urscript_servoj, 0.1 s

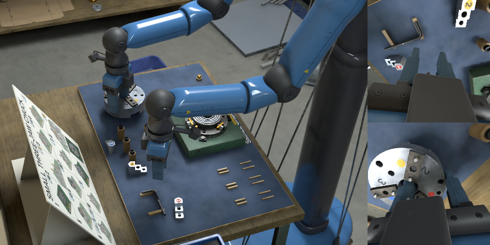R joints -9 23 67 0 -91 -126, 573 -137 64, 0 1 -100, 70 71 0, 54. L joints -3 19 78 0 -97 -27, 555 187 87, 0 0 -100, -50 -87 0, 33. Torso joints 828. Base. Camera 933 1249 1250, -29 -69 -66, -93 35 4
servoj([-0.1607, 0.4072, 1.1756, 0.0034, -1.5811, -2.1989]) # right
rq_move(107) # right
servoj([-0.0581, 0.3288, 1.3620, 0.0003, -1.6901, -0.4638]) # left
rq_move(165) # left
set_torso([0.828])
set_base([0.000, 0.000, 0.0000])

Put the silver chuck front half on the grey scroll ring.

servoj([-0.2338, 0.3472, 1.3503, -0.0177, -1.7141, -2.1629]) # right
rq_move(216) # right
servoj([0.0082, 0.3208, 1.3703, 0.0007, -1.6880, -0.5301]) # left
set_torso([0.829])
set_base([0.000, 0.000, 0.0002])
